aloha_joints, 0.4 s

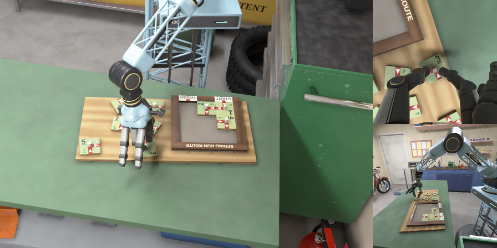R joints -6 51 -43 90 57 62 -33, 786 -211 59, 14 23 -96, 90 -44 3, 20, tips 0 -23 176, 30 124 157, 0 20 178, -30 122 160. Torso joints 549. Base. Camera 1871 -282 1320, -67 13 -73, 11 99 7
[-0.103, 0.889, -0.751, 1.569, 0.997, 1.075, -0.575, 0.13, 0.000, -0.023, 0.176, 0.030, 0.124, 0.157, 0.000, 0.020, 0.178, -0.030, 0.122, 0.160, 0.549, 0.000, 0.000, 0.000]

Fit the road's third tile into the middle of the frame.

[-0.097, 0.901, -0.740, 1.573, 1.006, 1.058, -0.584, 0.00, 0.000, -0.015, 0.176, 0.030, 0.124, 0.157, 0.000, 0.010, 0.178, -0.030, 0.125, 0.156, 0.549, 0.000, 0.000, 0.000]
